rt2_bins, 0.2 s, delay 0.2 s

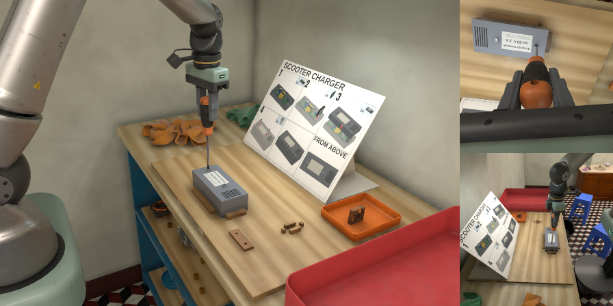R 506 216 1029, 0 0 -100, -24 97 0, 32. Camera 119 -633 1391, 42 79 -45, 88 -47 1

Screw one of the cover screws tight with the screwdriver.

0 128 128 128 127 128 43 204
